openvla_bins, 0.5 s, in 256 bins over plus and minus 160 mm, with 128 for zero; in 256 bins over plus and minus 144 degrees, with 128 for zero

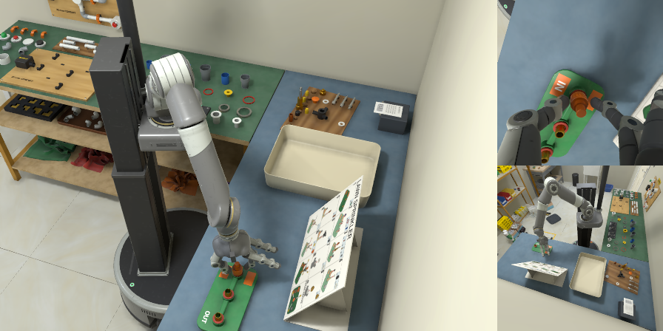R -36 322 1585, 12 69 71, 98 -17 0, 37, tips 0 -32 176, 30 125 157, 0 29 179, -30 124 157. Base. Camera 1413, 0 -70 -71

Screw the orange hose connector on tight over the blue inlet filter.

128 129 127 128 92 92 46 128 132 128 128 128 128 128 124 127 128 128 128 128 128 128
